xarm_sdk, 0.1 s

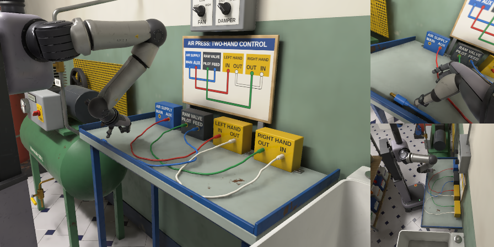R 320 -128 44, 29 45 -84, 92 -38 11, 51, tips 13 -4 105, 13 83 105, 5 37 63, -8 34 55. Base. Camera -490 -865 386, 84 46 -27, 48 -88 1
arm.set_servo_cartesian([320.4, -128.2, 44.3, 172.8, -31.8, 71.4])
arm.set_gripper_position(542)
arm.move_thumb(12.8, -4.1, 104.9)
arm.move_index(12.8, 82.9, 105.4)
arm.move_middle(5.4, 37.0, 62.6)
arm.move_ring(-8.2, 33.8, 55.3)
base.move(0.0, 0.0, 0.0)

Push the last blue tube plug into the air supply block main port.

arm.set_servo_cartesian([317.9, -124.3, 33.5, 172.8, -31.7, 71.3])
arm.set_gripper_position(537)
arm.move_thumb(12.8, -3.7, 105.0)
arm.move_index(13.0, 82.1, 105.3)
arm.move_middle(5.4, 37.0, 62.7)
arm.move_ring(-8.2, 33.9, 55.3)
